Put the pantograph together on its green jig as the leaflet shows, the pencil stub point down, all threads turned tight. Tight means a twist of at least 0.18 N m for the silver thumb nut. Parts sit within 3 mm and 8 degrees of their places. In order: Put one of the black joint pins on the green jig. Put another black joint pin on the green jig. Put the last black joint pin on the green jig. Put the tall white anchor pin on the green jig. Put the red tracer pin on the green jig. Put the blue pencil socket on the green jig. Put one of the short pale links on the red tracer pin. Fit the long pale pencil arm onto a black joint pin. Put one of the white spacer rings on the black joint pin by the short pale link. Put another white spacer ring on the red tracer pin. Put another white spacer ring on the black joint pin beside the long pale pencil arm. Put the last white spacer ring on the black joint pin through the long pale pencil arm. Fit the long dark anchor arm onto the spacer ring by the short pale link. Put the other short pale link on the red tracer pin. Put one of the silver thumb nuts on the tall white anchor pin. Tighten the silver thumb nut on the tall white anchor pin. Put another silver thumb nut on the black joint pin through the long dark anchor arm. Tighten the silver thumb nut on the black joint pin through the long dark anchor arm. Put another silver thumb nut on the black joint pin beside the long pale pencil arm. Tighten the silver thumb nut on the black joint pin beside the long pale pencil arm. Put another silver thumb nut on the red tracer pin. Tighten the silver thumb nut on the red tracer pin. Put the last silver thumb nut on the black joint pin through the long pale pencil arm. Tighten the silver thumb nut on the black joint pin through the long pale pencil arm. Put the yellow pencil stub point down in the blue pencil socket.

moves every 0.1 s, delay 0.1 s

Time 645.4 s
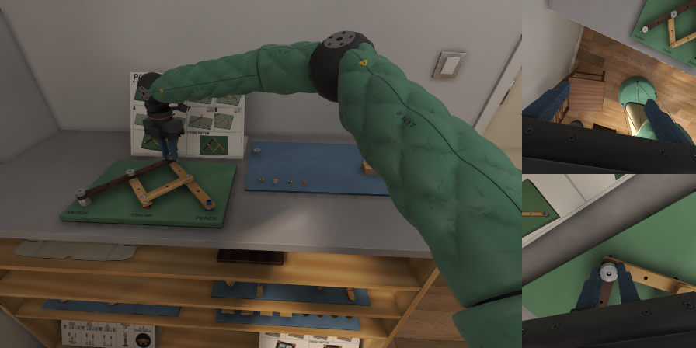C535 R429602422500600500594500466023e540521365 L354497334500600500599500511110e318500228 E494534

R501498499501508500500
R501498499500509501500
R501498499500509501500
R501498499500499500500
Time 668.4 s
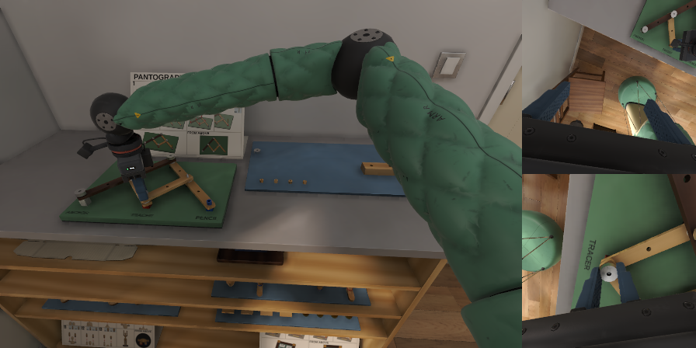C535 R426601373500600499466501594023e550520367 L354497335500600500599500511110e319499228 E494534

R502498499501557500500
R501498499500556499500e488486494
R501498499500555500500
R501498499500556499500
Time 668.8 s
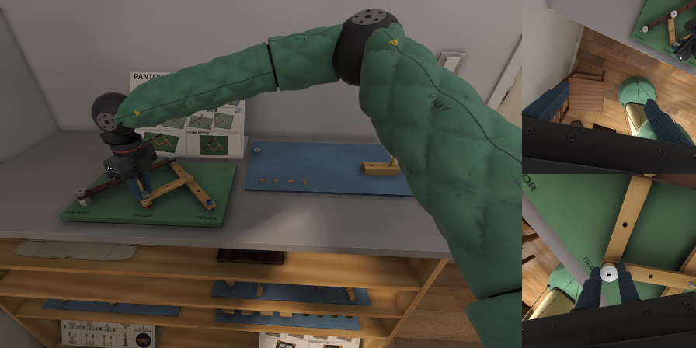C535 R426601373500600500553501585023e548511363 L354497335500600500599500511110e319499228 E494534

R502498499500556500500
R502498499500555500500e486484492
R502498499500555500500
R501498499500555499500
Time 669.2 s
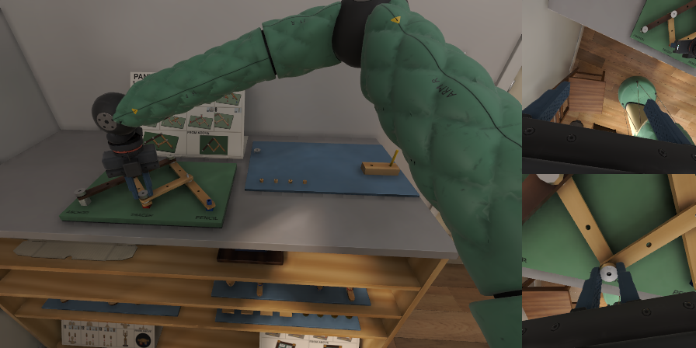C535 R426601373499600500595501531023e546505361 L354497335500600500599500511110e319499228 E494534

R501498499500555499500
R501498499500556499500
R501498499500555500500
R501498499500556500500e479480486
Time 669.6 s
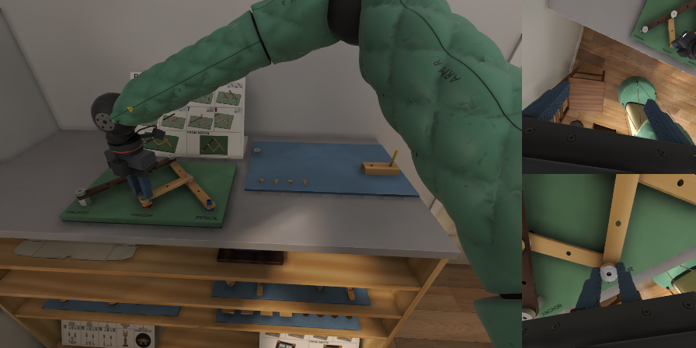C535 R426601373500600500588500453023e542496356 L354497335500600500599500511110e319499228 E494534

R501498499500555500500
R501498499500553500500
R501498499500533500500
R501498499500514500500
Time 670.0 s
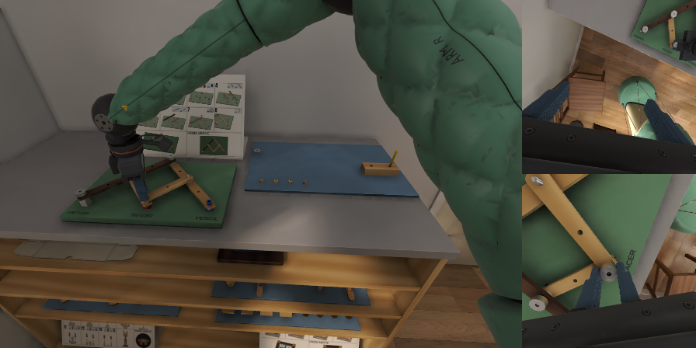C535 R426602374500600500533500406023e535486349 L354498335500600500599500511110e319500228 E494534

hold
hold
R501498499500498500511
R501498499500492500500
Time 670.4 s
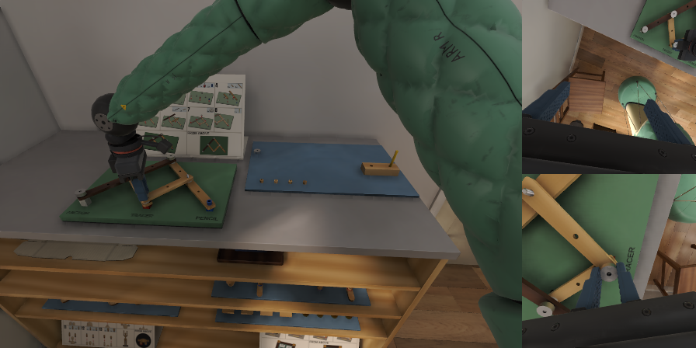C535 R426602373500600500528500404023e534484348 L355498335500600500599500511110e319499228 E494534

R501498499500474500500
R501499499500456501500
R502499500500447501500
R502499499500445500500
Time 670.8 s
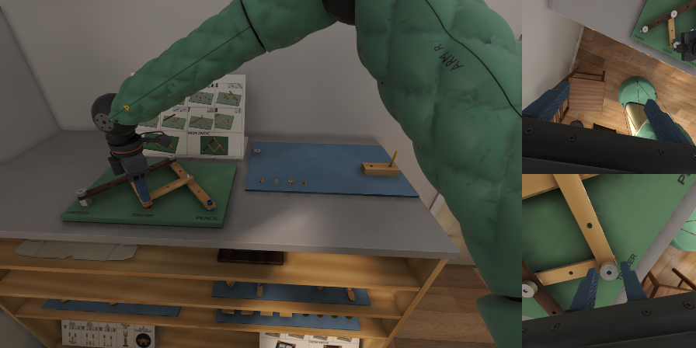C535 R426602374500600500566500425034e538489352 L355498335500600500599500511110e319500229 E494534

R501499499500444500500
R500499498500444500500
R501499498500444500500
R502498499500444500500e503527512
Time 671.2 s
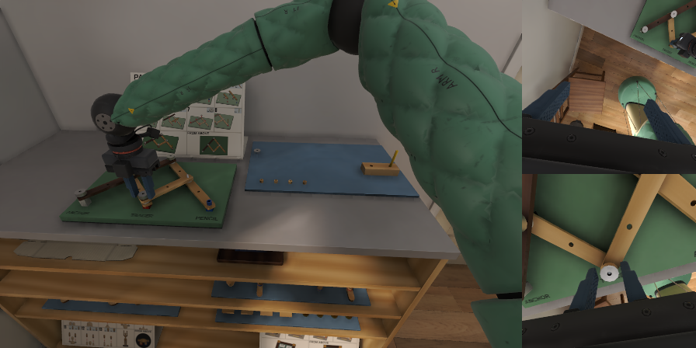C535 R426602373500600500600500495034e543500358 L354498335500600500599500511110e318500228 E494534

R502498500500444500500
R501498499500445501500
R501499499500443501500
R501499499500444500500e499524508
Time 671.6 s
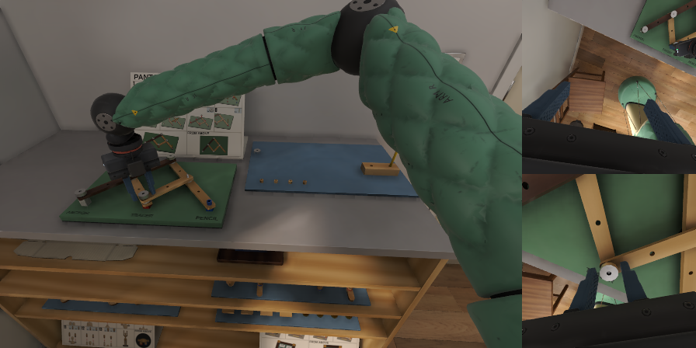C535 R426602373500600500565500576034e548511363 L354497335500600500599500511110e319500228 E494534

R501499499500445500500
R500499498500444500500
R501499499500445500500e498520506
R501498499500445500500
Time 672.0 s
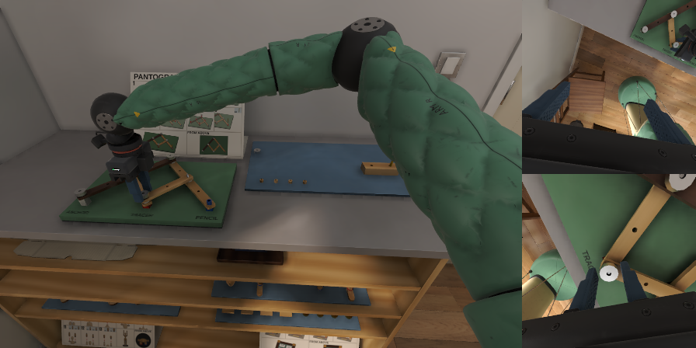C535 R426602373500600500502500600034e549516365 L354497335500600500599500511110e319499228 E494534

R501498499500444500500
R501499499500444500500
R502499500500444500500
R502498499499444500500e497518504
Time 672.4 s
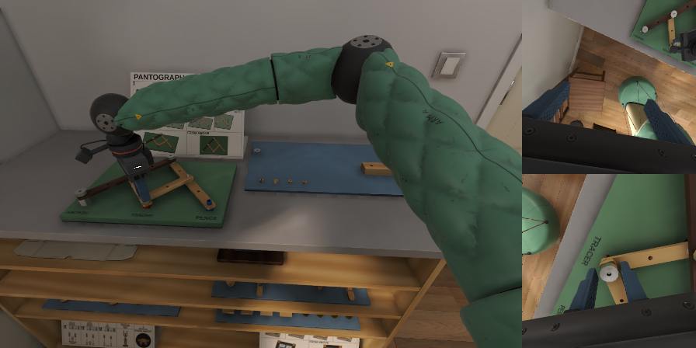C535 R426602373500600500429500571034e550523367 L354497335500600500599500511110e319500228 E494534

R501499499499445500500
R500498499500445500500
R501499499500444500500e495516503
R501499499500444500500
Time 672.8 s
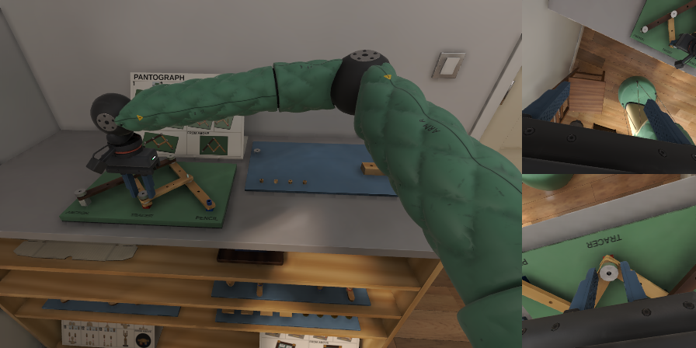C535 R426602373501600500401501490034e551530369 L354498335500600500599500511110e318500228 E494534

R501498499500443500500
R501499499500449500500e495514502
R501499499500467500500
R501498499500487500500
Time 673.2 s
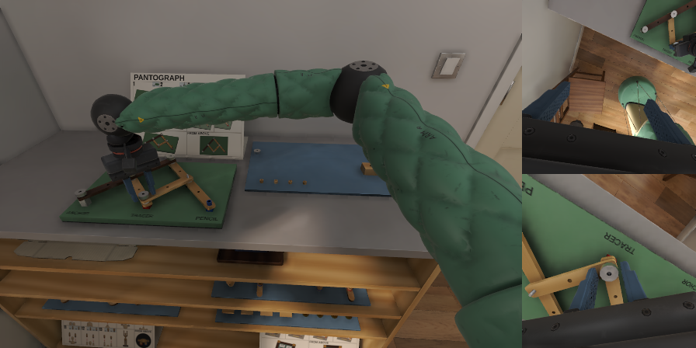C535 R426602373500600500430500429034e552534370 L354498335500600500599500511110e318500228 E494534

hold
hold
R501498499500502500466
R501498499500508500500
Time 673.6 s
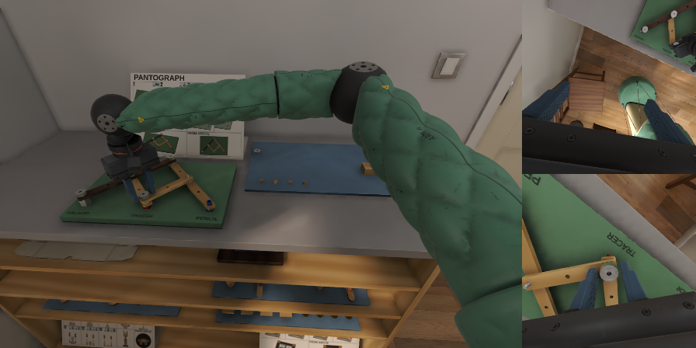C535 R426602373501600500431500428031e552534370 L354498335500600500599500511110e318500228 E494534

R501499499500525500500
R501499499501544500500e494494498
R501499499501554500500
R501499499500555500500
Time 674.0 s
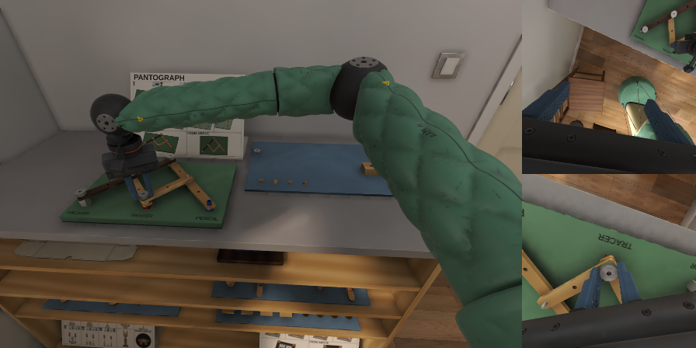C535 R426602373501600500404501472025e551530369 L354497335500600500599500511110e318500228 E494534

R501499499500557500500e494493498
R501499499501556500500
R501499499501555500500
R501499499501556501500e494491497
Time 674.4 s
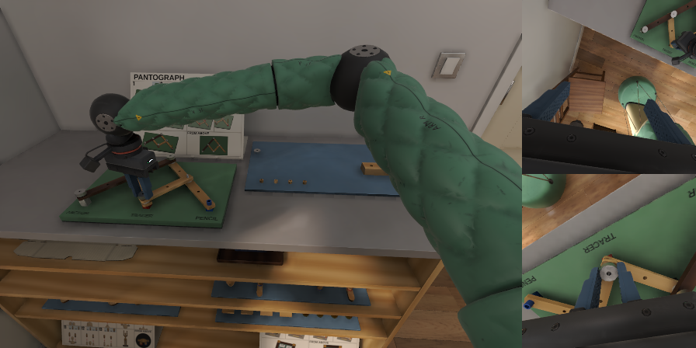C535 R426602373501600500409501542025e550527368 L354497335500600500599500511110e318500228 E494534

R501499499500555501500
R501499499500555500500
R501499499500556500500
R501499499501556500500e491488496
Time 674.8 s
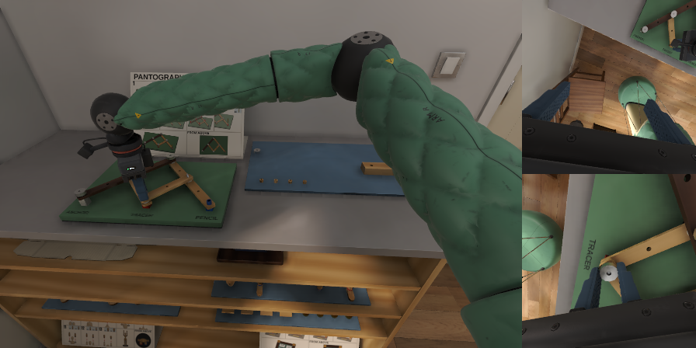C535 R426602373501600500466501594025e550521367 L354497335500600500599500511110e318500228 E494534

R501499499501556500500
R501499499501555500500e490487495
R501499499500555500500
R501499499500556500500e489485493
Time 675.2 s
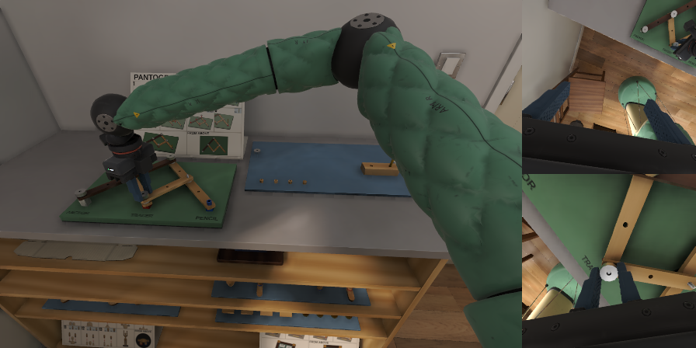C535 R426602373500600500543500590025e548515365 L354498335500600500599500511110e318500228 E494534

R501499499500556500500
R501499499501556500500
R501499499501556500500
R501499499500555500500
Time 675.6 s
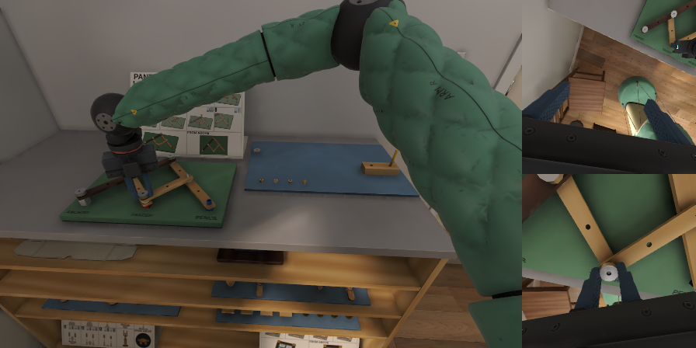C535 R426602373500600500595500531025e546506361 L354497335500600500599500511110e318499228 E494534

R501499499500555500500e484483490
R501499499500555500500
R501499499500555500500
R502499499500556500500
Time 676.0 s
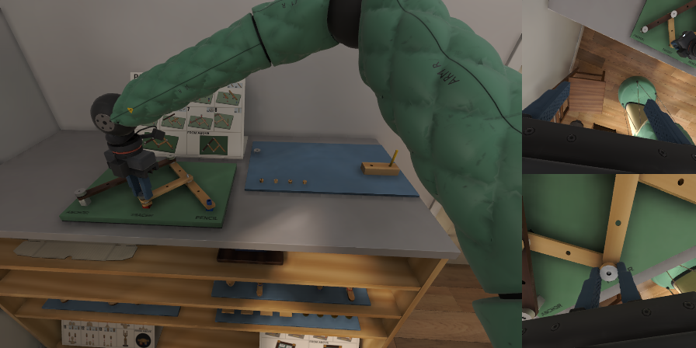C535 R426602373500600500589500454025e542497357 L354497335500600500599500511110e319499228 E494534

R502499499500555500500
R501499499500552499500
R501499499500534499500
R501499499500513500500
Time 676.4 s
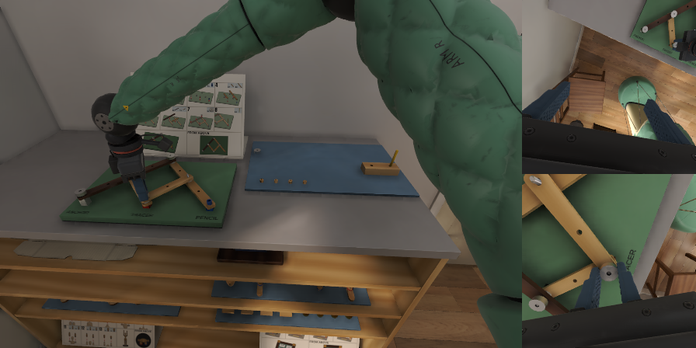C535 R426602373500600500533500406025e537488351 L354497335500600500599500511110e319499228 E494534

hold
R502499499500500500500
R502499499500499500510
R502499499500497500509
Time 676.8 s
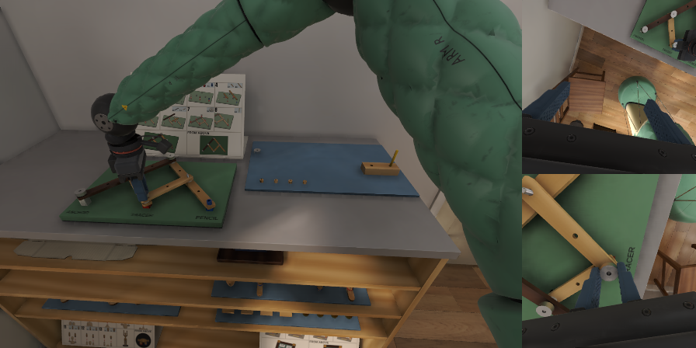C535 R426602373500600500528500404025e536486349 L355497335500600500599500511110e319499228 E494534

R502499499500492500500
R501498499500475500500
R501498500500456500500
R501499500500446500500
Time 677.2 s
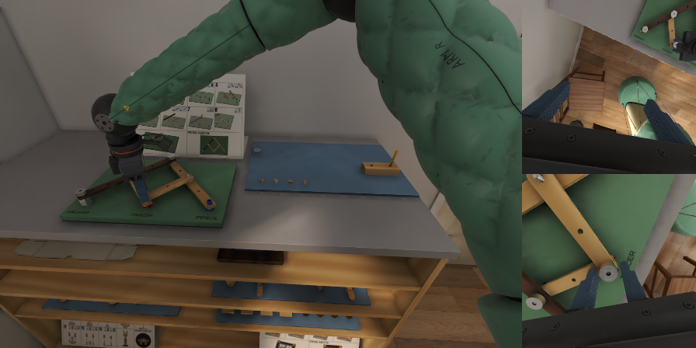C535 R426602373500600500550500414034e537488351 L355497335500600500599500511110e319499229 E494534

R501499499500444500500e505528516
R501498499500444500500
R501498498500444500500
R501499499500445500500
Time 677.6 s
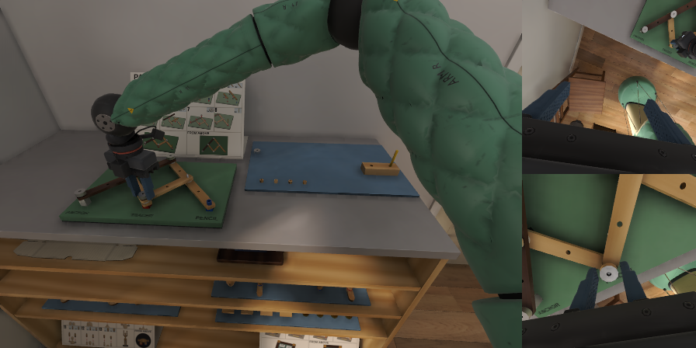C535 R426602373500600500599500485034e543500358 L354497335500600500599500511110e319500228 E494534

R501499499500444500500
R501499499500444500500
R501499499500445501500e501523509
R501498499500444501500
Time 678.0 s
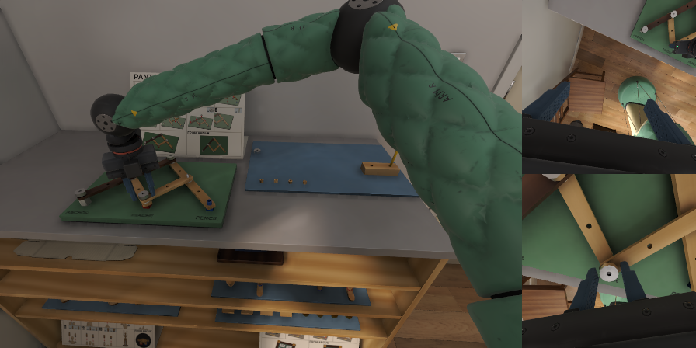C535 R426602373500600500585500553034e546508362 L354497335500600500599500511110e319499228 E494534

R501498499500444500500
R501499499500445500500
R501499499500445500500
R501499499500445500500
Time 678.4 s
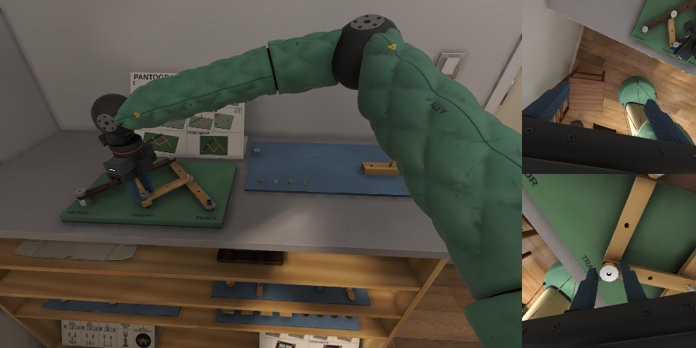C535 R426602373500600500522500598034e549515365 L354497335500600500599500511110e319500228 E494534

R501499499500444500500e498519505
R501498499500445501500
R501498499500444500500
R501499499500444500500
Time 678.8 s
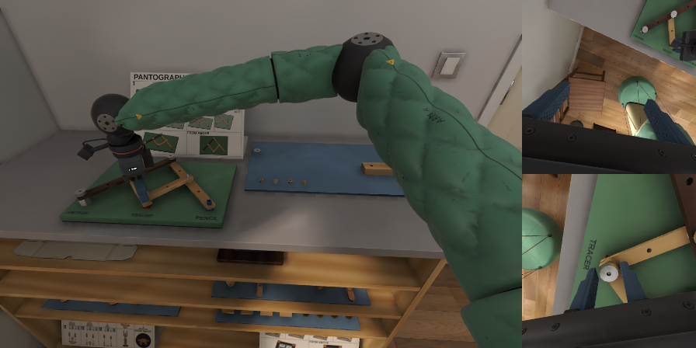C535 R426602373500600500445500584034e550522367 L354497335500600500599500511110e319500228 E494534

R501499499500444500500e496518504
R501499499500445500500
R501498499500445500500
R501499499500445500500e496514502
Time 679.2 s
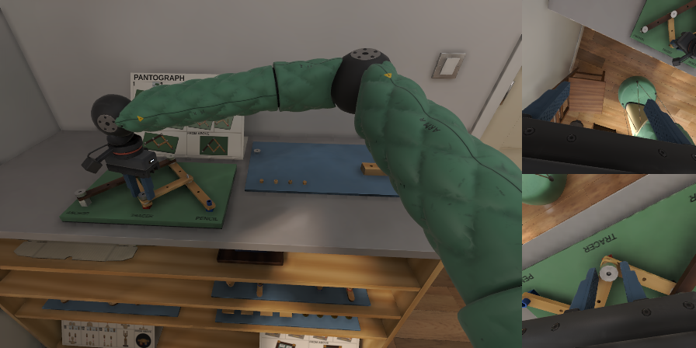C535 R426602373500600500402500518034e551528368 L354498335500600500599500511110e318500228 E494534

R501498499500445500500
R501498499500445500500
R501499499500449500500
R501499499500467500500
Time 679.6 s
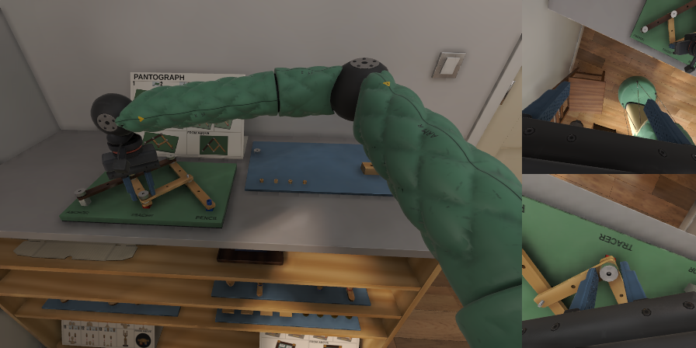C535 R426602373500600500423500436034e552534370 L354497335500600500599500511110e319500228 E494534

R501498499500486500500
hold
hold
R501499499500502500466
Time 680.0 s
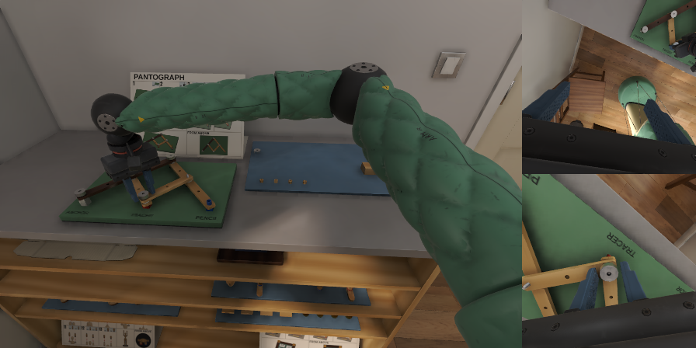C535 R426602373500600500432500427034e552534370 L354497335500600500599500511110e319500228 E494534

R501499499500507500500
R501498499500525500500
R501498499500544500500e493493498
R501498499500555500500
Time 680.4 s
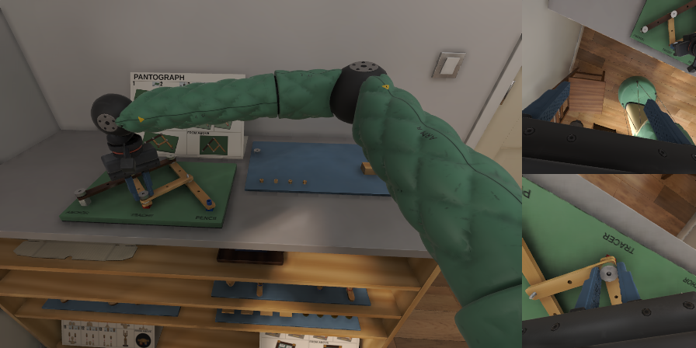C535 R426602373500600500416500446024e552534370 L354497335500600500599500511110e318500228 E494534

R501498499501555500500
R501499499500555500500
R501498499500555500500
R501498499500556500500e493489497
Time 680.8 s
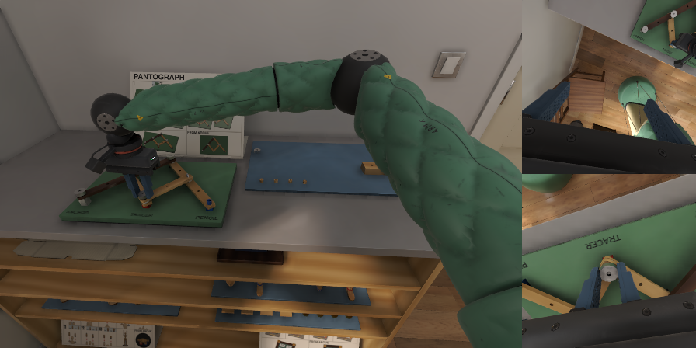C535 R426602373500600500405500531024e551528369 L354497335500600500599500511110e319499228 E494534

R501499499501556500500
R501499499501555500500
R501499499500557500500
R501499499500556500500
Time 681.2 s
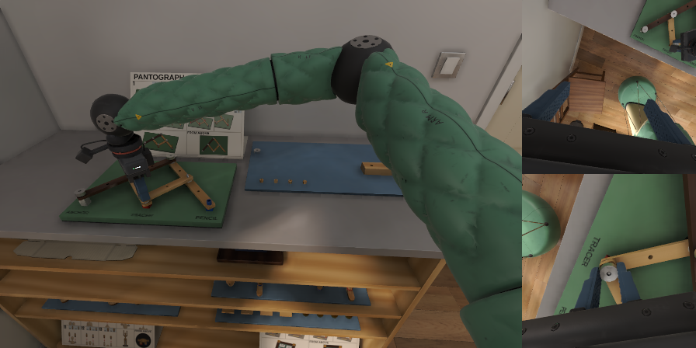C535 R426602373500600500447500585024e550523367 L354497335500600500599500511110e318500228 E494534

R501499499500556500500e492488496
R501499499500555500500
R501499499500555500500
R501499499501556500500
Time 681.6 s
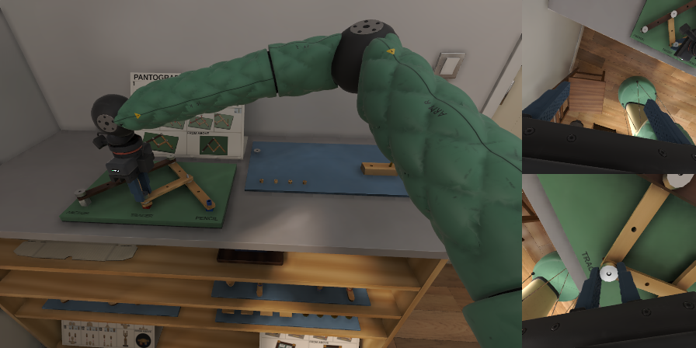C535 R426602373500600500525500597024e549517366 L354498335500600500599500511110e318500228 E494534

R501499499501556500500e489486494
R501499499500556500500
R501499499500555500500
R501499499500555500500e487485492
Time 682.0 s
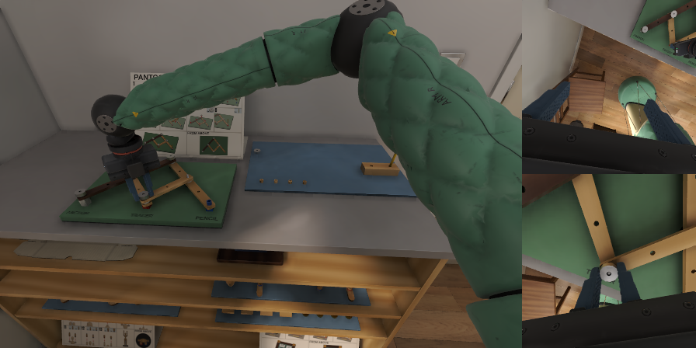C535 R426602373500600500591500541024e546508362 L354498335500600500599500511110e318500228 E494534

R501499499500556500500
R501499499500556500500
R501499499501555500500
R501499499501556500500
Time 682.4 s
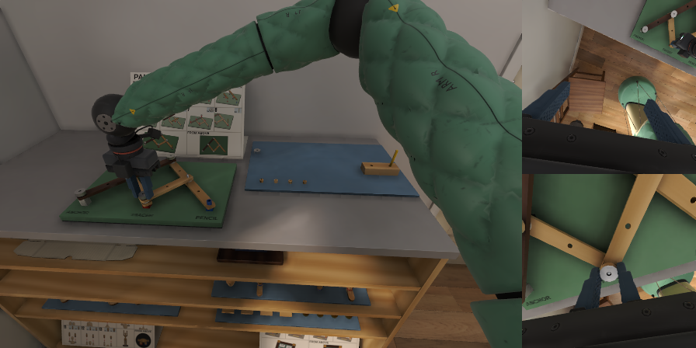C535 R426602373500600500596500472024e544501359 L354497335500600500599500511110e319500228 E494534

R501498499500556500500e481481487
R501498499500556500500
R501498499500552500500
R502498500500535500500
